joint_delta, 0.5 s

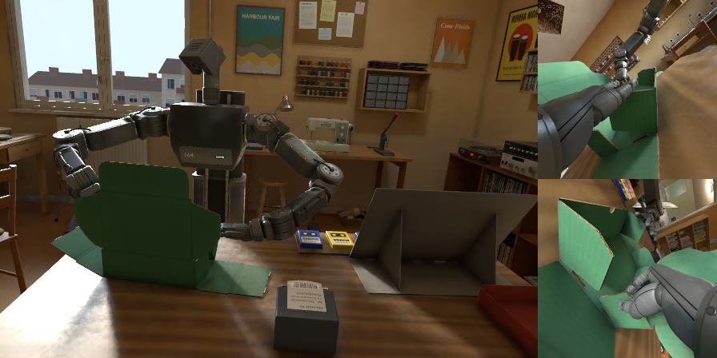R joints 74 44 -87 88 104 -41 -66, 580 -115 55, 34 9 -94, -2 100 9, 0, tips 12 33 104, 17 44 105, 1 42 105, -11 41 101, -24 41 91. L joints 44 52 -61 89 140 -45 -88, 512 127 44, 12 -58 -81, -18 79 -59, 39, tips 58 -74 72, 29 -121 81, 5 -130 84, -20 -124 78, -41 -103 70. Torso joints 654. Base. Camera 1424 346 494, -96 -8 -25, -10 99 6

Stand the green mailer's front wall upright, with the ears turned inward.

R497497501492505497495500t505526487i500483491m503491495r501498499l498498499 L567419469350506409503501t500501501i500498497m500499497r500500500l500499499 T499 B500500500
